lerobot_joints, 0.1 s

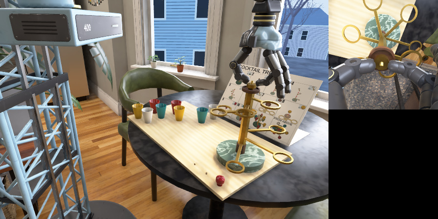R joints -64 87 -83 115 -89 -83 164, 657 131 308, 0 0 -100, 81 -58 0, 21, tips 0 -26 159, 30 95 176, 0 18 161, -30 95 176. Torso joints 736. Base. Camera 452 -563 513, -11 91 -41, 99 12 -1
{"j1.pos": -63.8, "j2.pos": 86.7, "j3.pos": -83.4, "j4.pos": 115.3, "j5.pos": -88.6, "j6.pos": -83.2, "j7.pos": 164.3, "grip.pos": 14, "thumb_x.pos": 0.0, "thumb_y.pos": -25.8, "thumb_z.pos": 158.8, "index_x.pos": 30.3, "index_y.pos": 95.3, "index_z.pos": 176.0, "middle_x.pos": 0.0, "middle_y.pos": 18.2, "middle_z.pos": 161.2, "ring_x.pos": -30.3, "ring_y.pos": 94.5, "ring_z.pos": 176.2, "t1.pos": 736.3, "forward.pos": 0.0, "left.pos": 0.0, "turn_left.pos": 0.0}

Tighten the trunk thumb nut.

{"j1.pos": -63.8, "j2.pos": 86.8, "j3.pos": -83.3, "j4.pos": 115.5, "j5.pos": -88.5, "j6.pos": -83.0, "j7.pos": 163.9, "grip.pos": 4, "thumb_x.pos": 0.0, "thumb_y.pos": -23.8, "thumb_z.pos": 157.7, "index_x.pos": 30.3, "index_y.pos": 96.0, "index_z.pos": 175.9, "middle_x.pos": 0.0, "middle_y.pos": 15.2, "middle_z.pos": 160.2, "ring_x.pos": -30.3, "ring_y.pos": 94.4, "ring_z.pos": 176.7, "t1.pos": 736.3, "forward.pos": -0.1, "left.pos": -0.1, "turn_left.pos": 0.0}
